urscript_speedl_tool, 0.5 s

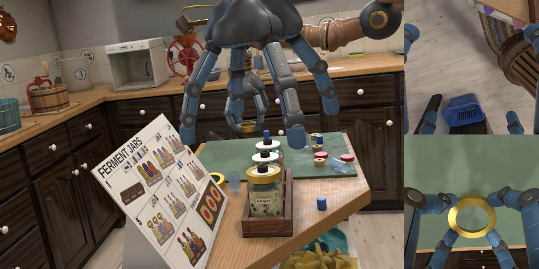R 111 357 1361, -1 100 0, -87 0 -49, 71, tips 0 -43 179, 45 1 179, 0 48 179, -46 1 178. L 66 146 577, 0 100 0, -24 0 97, 195, tips 0 110 179, 110 0 179, 0 -110 179, -110 0 179. Base. Camera 491, -4 26 96, 99 14 0

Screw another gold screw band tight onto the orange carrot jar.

speedl(in_tool([0.161, 0.080, -0.068, 0.01, -0.01, -1.31]), a=5) # right
rq_move(181) # right
set_thumb([0.000, 0.000, 0.000]) # right
set_index([0.000, 0.000, 0.000]) # right
set_middle([0.000, 0.000, 0.000]) # right
set_ring([0.000, 0.000, 0.000]) # right
speedl(in_tool([0.000, 0.000, 0.000, 0.00, 0.00, 0.00]), a=5) # left
rq_move(0) # left
set_thumb([0.000, 0.000, 0.000]) # left
set_index([0.000, 0.000, 0.000]) # left
set_middle([0.000, 0.000, 0.000]) # left
set_ring([0.000, 0.000, 0.000]) # left
set_base([0.000, 0.000, 0.000])
